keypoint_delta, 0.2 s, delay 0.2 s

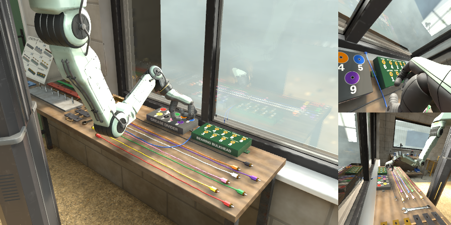R 68 651 1249, 8 97 -23, 100 -8 1, 10, tips 22 35 129, 24 77 131, 8 52 89, -14 48 80. Base. Camera 742, 0 44 90, 100 0 0

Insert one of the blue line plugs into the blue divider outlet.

R504532422509504596494507571t500501500i500500500m500500500r500500500 B500500500
